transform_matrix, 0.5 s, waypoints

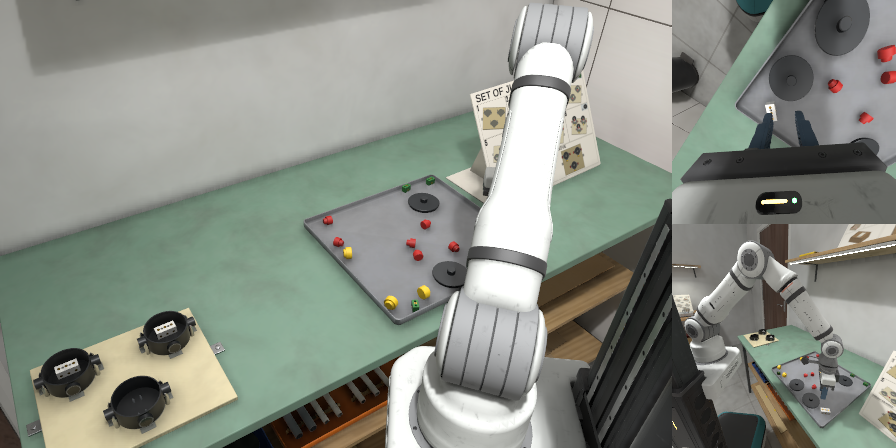R -63 -563 89, 0 0 -100, 100 -10 0, 31. Base. Camera 189 457 824, 10 -79 -60, -99 -12 0
matrix: 0.095 0.995 0.003 -0.063 0.995 -0.095 0.002 -0.563 0.002 0.003 -1.000 0.089; gripper: 0.031
base: 0.000 0.000 0.000

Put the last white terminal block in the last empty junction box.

matrix: 0.038 0.999 0.000 -0.091 0.999 -0.038 -0.006 -0.578 -0.006 0.000 -1.000 0.059
